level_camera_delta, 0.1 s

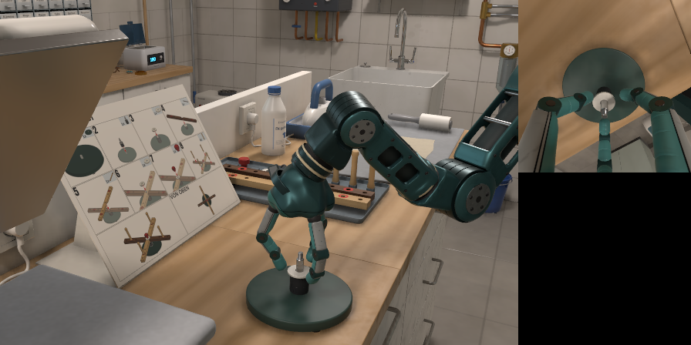R 68 411 741, 2 100 0, 99 -2 -10, 51, tips 0 -29 152, 31 18 153, -32 19 153. Base. Camera 481, 0 33 94, 100 -1 0

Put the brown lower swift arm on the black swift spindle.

R500478501500500500506i504503500m496503500 B500500500
